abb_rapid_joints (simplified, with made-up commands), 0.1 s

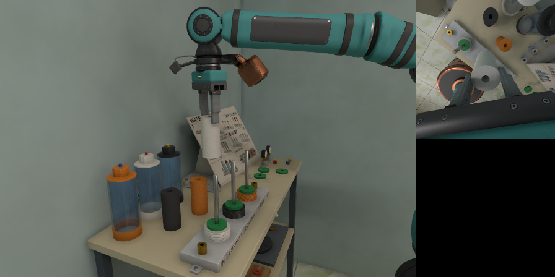R joints -30 0 83 -1 96 142, 574 290 314, 0 -1 -100, 93 -38 1, 49. Camera 119 827 421, 64 -74 -23, -76 -65 -3
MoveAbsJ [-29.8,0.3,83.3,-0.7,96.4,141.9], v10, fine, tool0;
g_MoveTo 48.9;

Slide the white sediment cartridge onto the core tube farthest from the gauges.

MoveAbsJ [-36.0,-0.8,82.2,-0.1,98.4,147.3], v400, fine, tool0;
g_MoveTo 39.2;
